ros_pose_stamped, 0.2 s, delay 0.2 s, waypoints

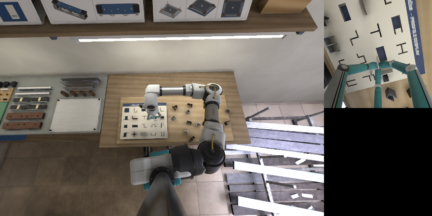R 365 3 942, 0 -1 -100, 60 -80 1, 2, tips 0 -7 199, 7 4 199, -7 4 200. Base. Camera 33 -15 1975, 36 -5 -93, -14 -99 0
pose: {position: {x: 0.3646, y: 0.0027, z: 0.9423}, orientation: {x: 0.948, y: 0.318, z: -0.001, w: 0.003}}
gripper: {position: 0.0023}
thumb: {thumb_x: 0.0000, thumb_y: -0.0066, thumb_z: 0.1991}
index: {index_x: 0.0070, index_y: 0.0042, index_z: 0.1991}
middle: {middle_x: -0.0068, middle_y: 0.0041, middle_z: 0.1996}
base: {forward: 0.0000, left: 0.0000, turn_left: 0.000}

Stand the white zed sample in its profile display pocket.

pose: {position: {x: 0.3341, y: 0.0903, z: 0.9213}, orientation: {x: 0.945, y: 0.328, z: 0.000, w: -0.001}}
gripper: {position: 0.0003}
thumb: {thumb_x: 0.0000, thumb_y: -0.0020, thumb_z: 0.1976}
index: {index_x: 0.0022, index_y: 0.0013, index_z: 0.1970}
middle: {middle_x: -0.0016, middle_y: -0.0007, middle_z: 0.1975}
base: {forward: 0.0002, left: -0.0005, turn_left: 0.000}
